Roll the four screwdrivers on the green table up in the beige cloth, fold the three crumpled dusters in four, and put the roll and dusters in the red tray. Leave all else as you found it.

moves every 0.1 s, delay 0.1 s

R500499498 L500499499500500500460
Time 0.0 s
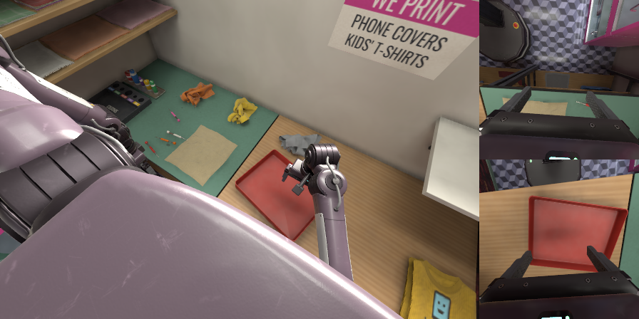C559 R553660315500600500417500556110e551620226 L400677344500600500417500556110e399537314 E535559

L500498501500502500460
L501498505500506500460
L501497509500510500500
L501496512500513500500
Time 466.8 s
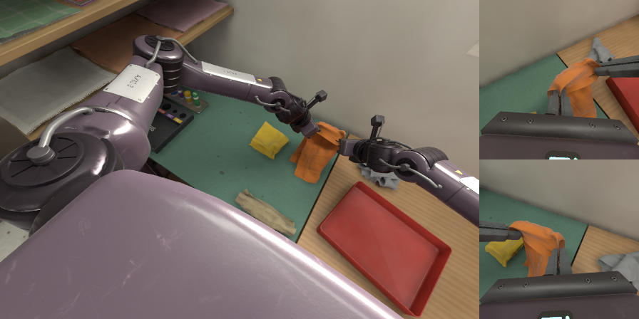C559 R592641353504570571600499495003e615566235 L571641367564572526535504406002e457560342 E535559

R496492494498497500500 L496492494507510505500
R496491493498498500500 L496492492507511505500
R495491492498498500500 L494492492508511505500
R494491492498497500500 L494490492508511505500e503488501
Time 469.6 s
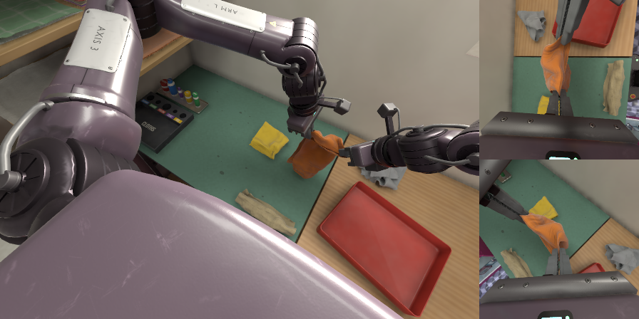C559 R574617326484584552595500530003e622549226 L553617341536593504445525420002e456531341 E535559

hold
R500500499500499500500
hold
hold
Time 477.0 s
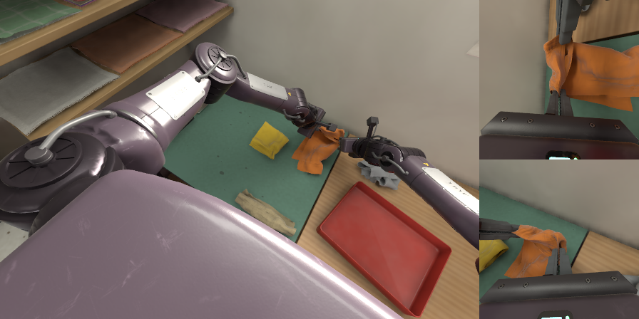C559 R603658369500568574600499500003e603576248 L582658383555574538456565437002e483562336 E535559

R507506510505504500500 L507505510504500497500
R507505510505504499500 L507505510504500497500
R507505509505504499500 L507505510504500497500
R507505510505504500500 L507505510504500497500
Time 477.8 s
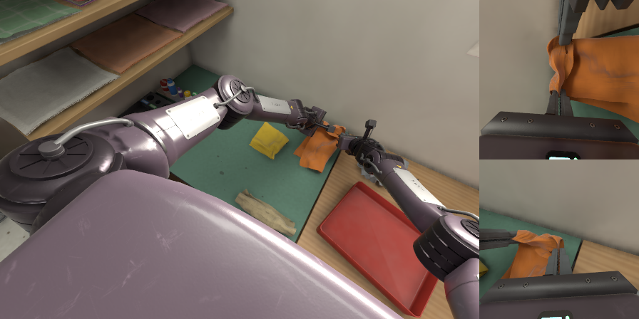C560 R609664378509558581599499490003e589584256 L589663392561565545462574445002e492573328 E535559

hold
R499497497
hold
hold
hold
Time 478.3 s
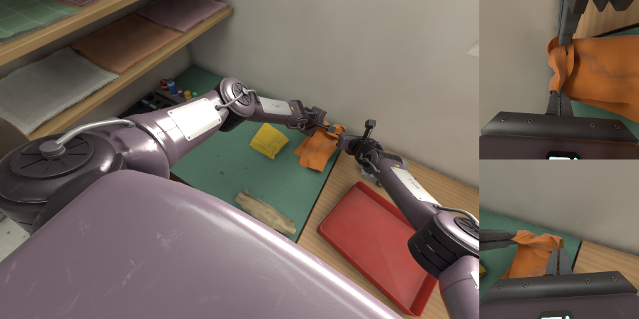C559 R610664379509557581599499489003e587585258 L589664393561565545462574445002e493574327 E535559

R498497496 L498498498
R498496496
hold
hold
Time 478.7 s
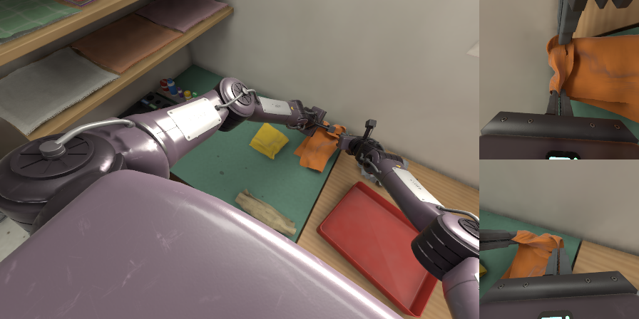C559 R610663378509557581599499489003e588584257 L589664393561565545462574445002e493574327 E535559

L498498498
hold
R498497496 L497497497
R496496493 L495496494498499500500
R495494490498500500500 L493494492496498500500
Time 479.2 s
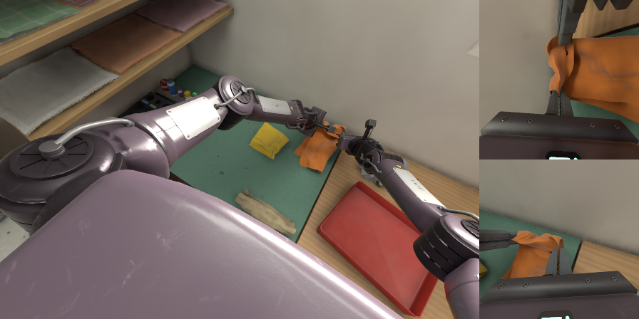C560 R609663378509558581599499489003e589584256 L588663392561565545462574445002e492574328 E535559

R493492487497499501500 L492492489494498500500
R491491486496499501500 L491492487493497500500
R490491486496499500500 L491492485492497501500
R490493485496499500500 L491493485491497501500
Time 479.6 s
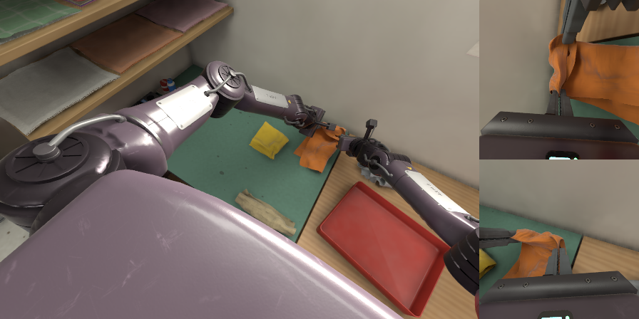C559 R606660373508561579600500490003e597582251 L585661387559570541464568436002e487569332 E535559

R491495485495499501500 L490494486491496501500
R491495486495498501500 L490495486491496501500
R490496485496498500500 L490497485490495501500
R491499484496499500500 L490499485489494501500
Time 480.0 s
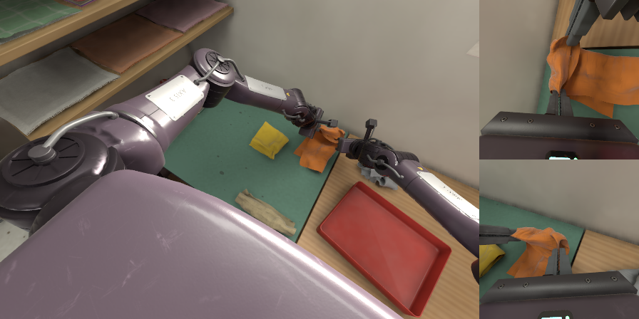C559 R603658367506567574600499492003e603578247 L581658382556576534468558425002e482564336 E535559

R491501485496499501500 L491500484490493501500
R491503486497499501500 L492502484490493501500
R493504486497499500500 L492504485490493501500
R493505486497499500500 L492506487491492501500
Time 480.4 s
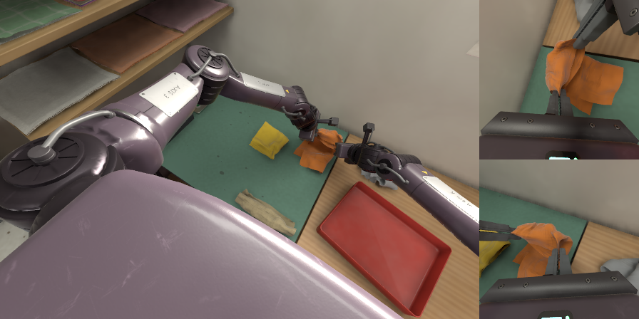C559 R599659361505571571600500494003e606577243 L578659375551581527476544414002e479563337 E535559

R493506487497499500500 L493506487491492501500
R493507487497499500500 L493507486490493501500
R493507487497499500500 L493507486490493501500
R493507487497499500500 L493507486491492502500
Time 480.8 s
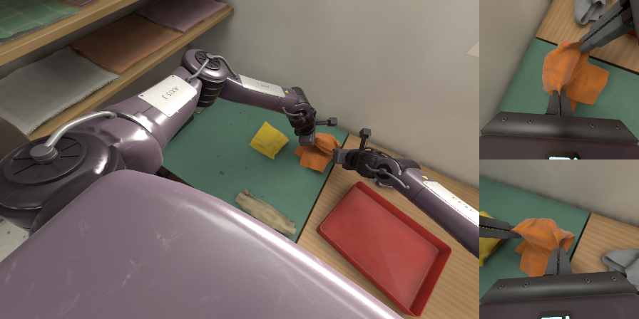C559 R596662355503574567600500495003e608577241 L575663369547586521486531406002e478565337 E535559

R494507487497499500500 L494507486491492503500
R495507487498499500500 L494508486492492504500
R495508488498499500500 L494508487493491505500
R494508488498499500500 L493509488493491505500
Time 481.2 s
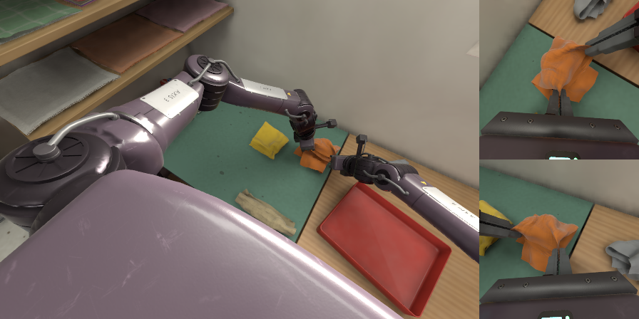C559 R594666350502577564600499497003e609578239 L573667364540590515497517402002e479567336 E535559

R495508489498499500500 L494510488492492505500
R495509489498499500500e499500502 L494511488492492505500
R495510489498499500500 L494511487493491505500
R496509490498499500500 L495510489494492504500
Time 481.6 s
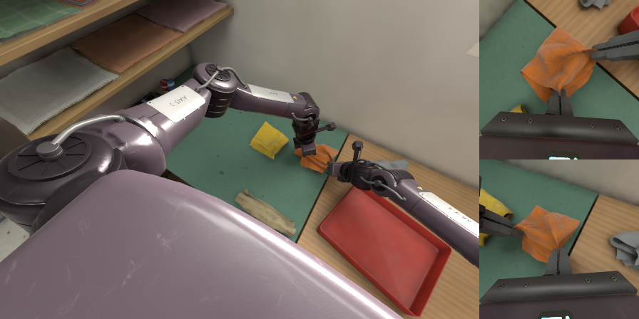C559 R592670345501579562600499499003e609578238 L570672359532594508509506401002e484570334 E535559

R497506493 L496507492495495503500
R498503496 L497504495497497502500
hold
hold
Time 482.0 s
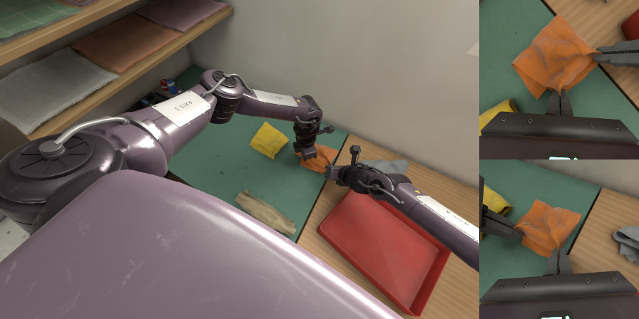C559 R591673343501580561600499499003e609579237 L569675356527596504516500401002e487572332 E535559

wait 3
R499500500 L499499500
R499500501 L499499501
hold
hold
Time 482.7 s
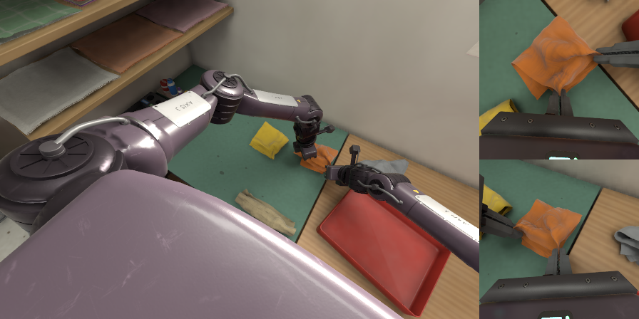C559 R591673343501580561600499499003e609579237 L569675356527596505516500401002e487572331 E535559

hold
L500501498
R500500499 L501503497500500501500
R500501499 L502505496
R499501498 L503507496500500501500
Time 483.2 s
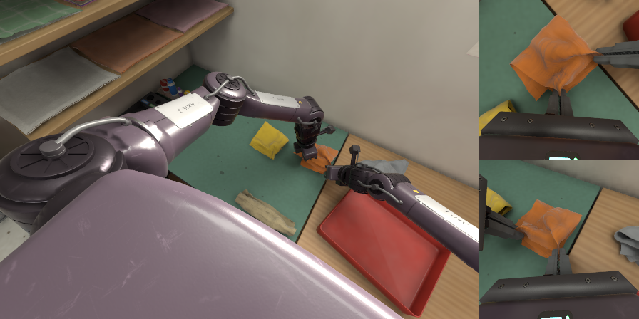C559 R591674343501580561600499499003e609579237 L570676356527596504516500401002e489573330 E535559

R499501498 L503508496500500502500
R499501499 L503508496
R499501499 L501508497
R499502499 L500508498
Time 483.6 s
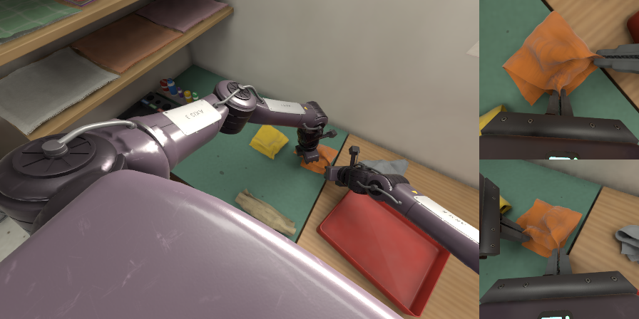C559 R591675343501580561600499499003e608580238 L572680355525597504516500401002e494575327 E535559

R498502499 L499508499
R498501499 L499508498
R499501499 L499506498
L498503498500500501500
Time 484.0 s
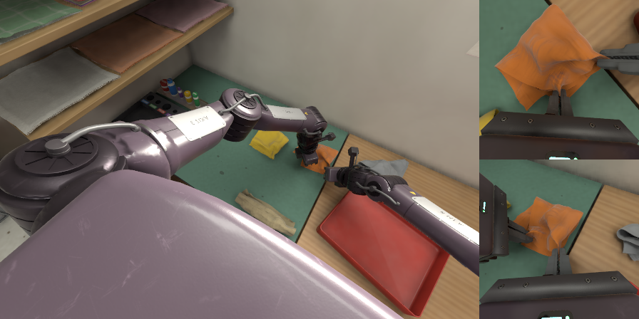C559 R591676343501580561600499499003e608580238 L573684355525597504516500401002e497578323 E535559

L498502498
hold
hold
hold
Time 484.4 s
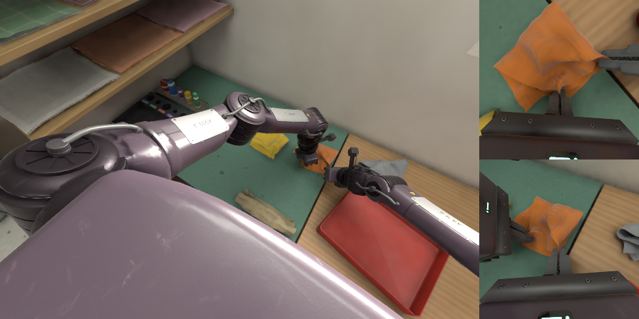C559 R591676343501580561600499499003e608580238 L573685355524597504516501401002e499578322 E535559

R498499501 L496500499
R497499501 L495500501
R496499501 L493501503
R495499502 L490501505
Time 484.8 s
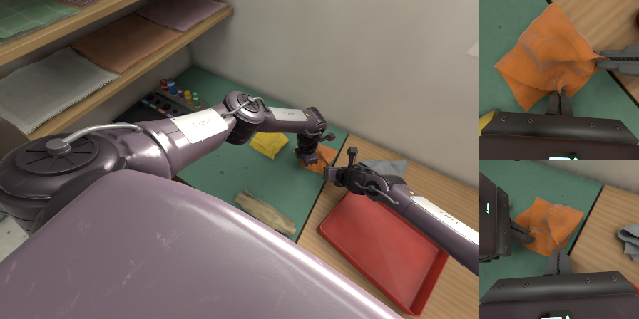C559 R590676344501580561600499499003e608580238 L572685356524597504516500401002e498578322 E535559

R494499503 L489500505
R495499503 L489500506500499500500
R495499503 L490500506
R495499502 L490500505
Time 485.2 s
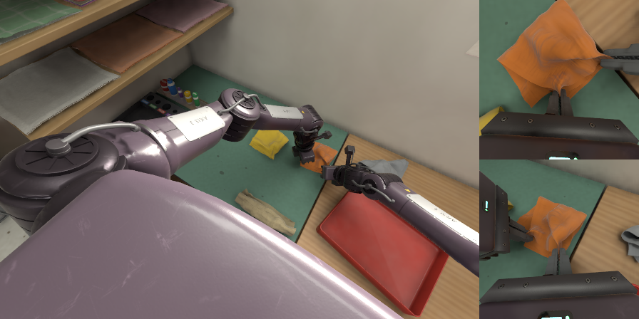C559 R589676345501580561600499499003e607581239 L570685358524597504516500401002e496578324 E535559

R495499502 L490500505
R495499502 L490500506
R494500502 L490500506
R494500502 L490500505
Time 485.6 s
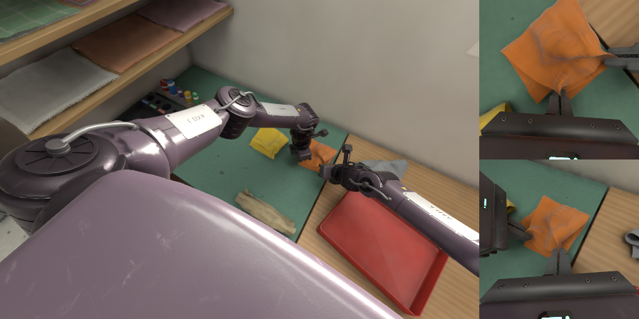C559 R587676346501580561600499499003e606581241 L567685360524597504516500401002e494578325 E535559

R495499503 L491500505
R495499502 L491500505
R496499501 L492500504
R497499501 L493500503
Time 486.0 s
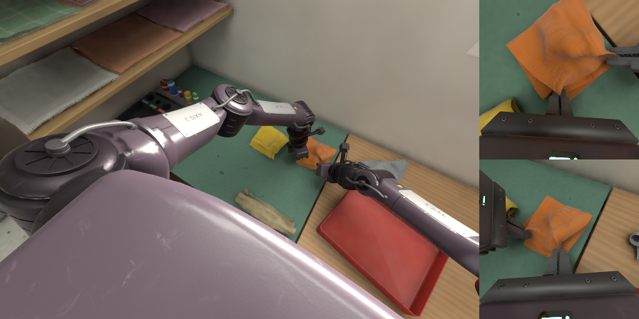C559 R585676347501580561600499499003e605582242 L565685362524597504517500401002e492578327 E535559

hold
hold
hold
R500502499499500500500
R500504499498500500500 L496498501501500500500
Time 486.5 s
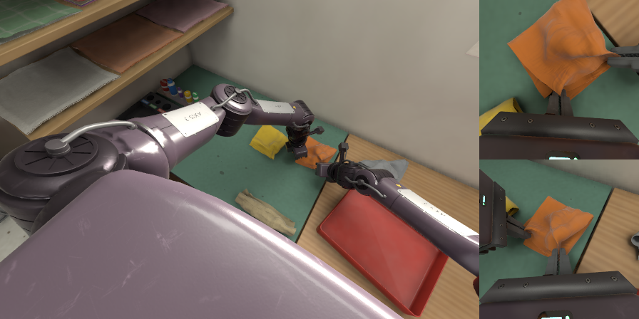C559 R584676348501580561600499499003e604582242 L564685363525597504516500401002e492577327 E535559

R500507499497500500500 L496497501501500499500
R499508500496500500500 L498496500
R500509499496500500500 L499495499500500498500
R501508499496500500500 L499495499
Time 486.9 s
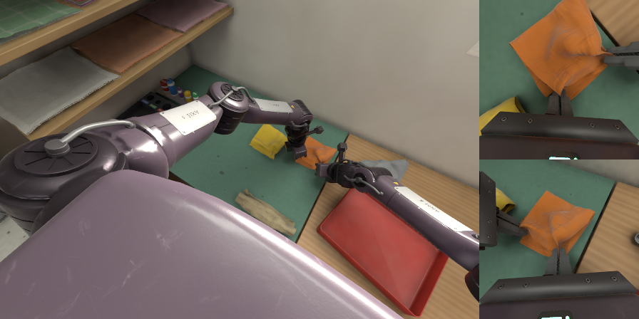C559 R585679348501582557600500499003e602582244 L564684363525597505516500401002e490577328 E535559

R500506498497500500500 L498496499500500499500
R500504498 L499497499
L499498499
hold
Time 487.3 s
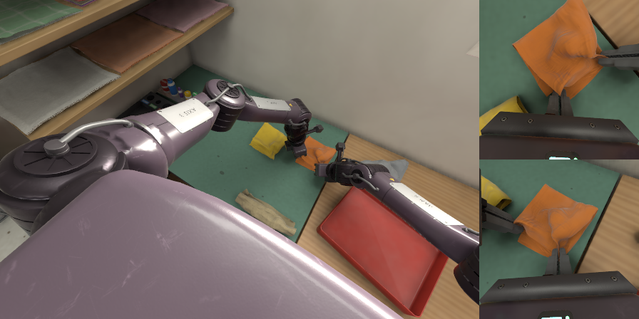C559 R585682348500584554600500499003e600583247 L564683363527596504516500401002e489576329 E535559

hold
hold
R502502499499500499500
hold
hold
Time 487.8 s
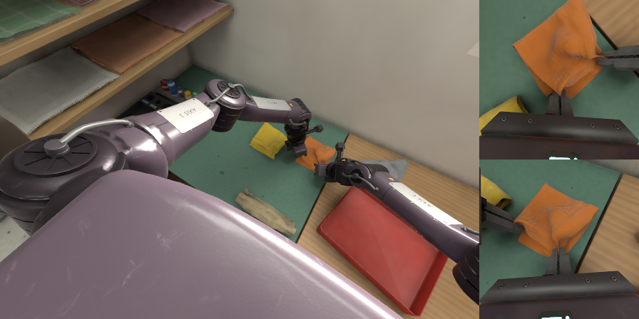C559 R585682348500585553600500500003e600583247 L564683364527596504516500401002e489576329 E535559

L499499498
hold
hold
hold
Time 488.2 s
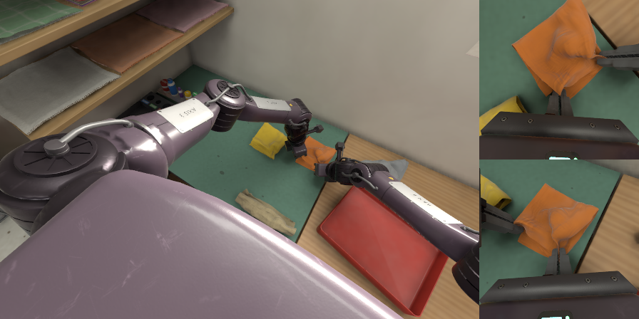C559 R585682348501585553600500500003e600583248 L564683363527596505516500401002e489576329 E535559

R501502498500500500519 L499499499500500500520
hold
hold
hold
hold
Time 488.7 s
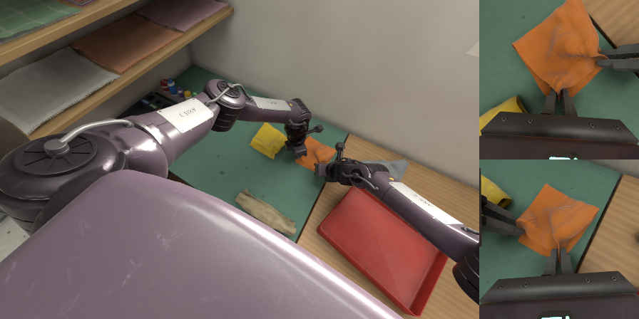C559 R585682348500585553600500500014e600583247 L564683363527596504516500401019e489576329 E535559

hold
L499499499
hold
hold
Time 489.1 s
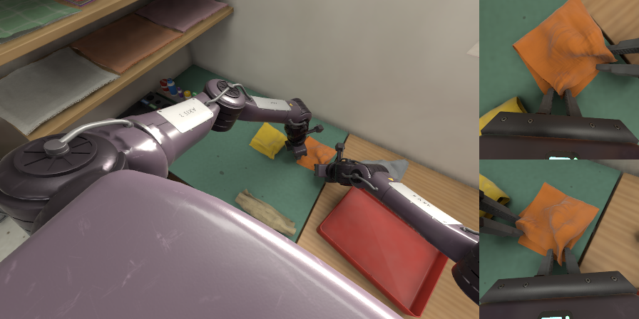C559 R585682347501585553600500500022e600583247 L564683363527596504516500401022e488576329 E535559

R500499499
hold
R499499497 L497499498
R499499491 L493497497
R499497485 L488494497
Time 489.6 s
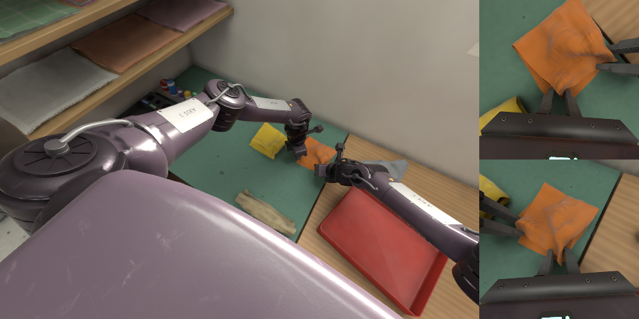C559 R585682347500585553600500500022e600583247 L564683363527596504516500401022e488576329 E535559

R499494480500501500500 L483491496500500499500
R500491478501503500500 L481488496500500498500
R500486480502505500500 L482485496501500497500
R500482483502506500500 L484482496501500496500
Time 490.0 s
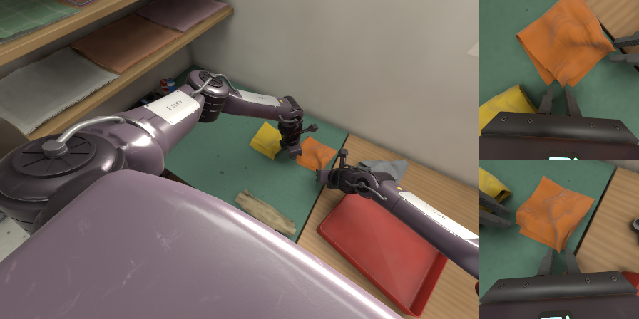C559 R585680339502584554600499497022e606582240 L557680362528596505516500401022e477574335 E535559

R502479486502506500500 L486481496500500496500
R503479487502506500500 L486481497500500496500
R506479488503507499500 L486480497501500495500
R509479489503508499500 L486480497501500495500
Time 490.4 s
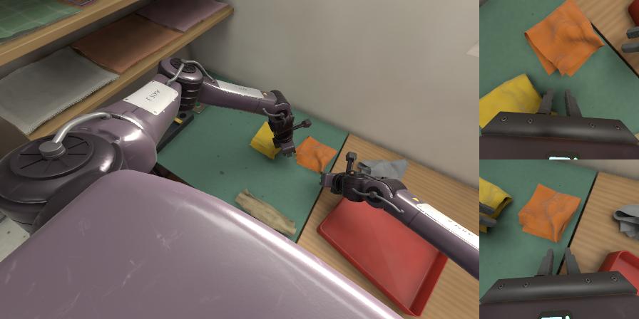C559 R586672333507583556599500488022e612579232 L551672361534594506516500401022e464570339 E535559

R512479490503510499500 L485481497501500495500
R514480490503512499500 L484482497500499495500
R516482489503512499500 L485482497500499495500
R517483489503512499500 L486483498501499495500
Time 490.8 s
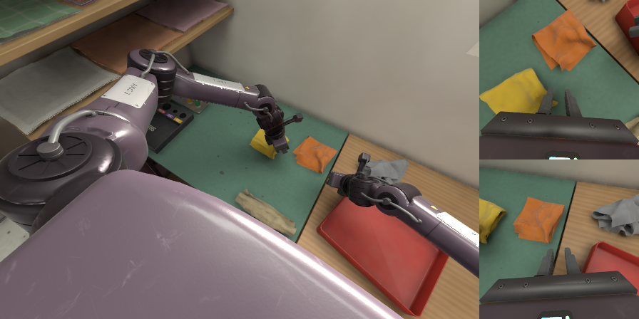C559 R592663329517580558596499473022e616577225 L545663360541591507517500402022e450566340 E535559

R518484490503513498500 L487484498501499495500
R520486490503513498500 L487486497501499495500e481492498
R522488491504512499500 L488487498501499495500
R521491492503511499500 L490489499500499496500
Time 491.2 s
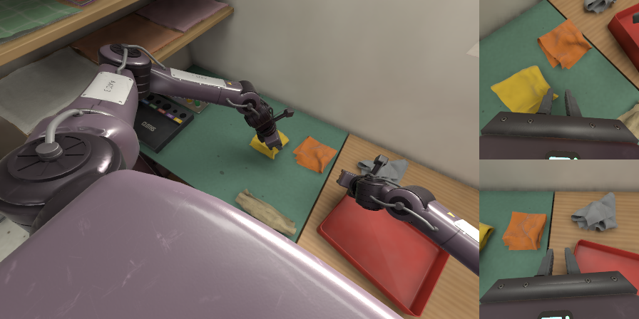C559 R600656325530577557589499455022e618575220 L539656359548587510519500402022e438562339 E535559

R515493494502508499500 L494493498500500497500
R508496497501504499500 L497497499
R503499499
hold
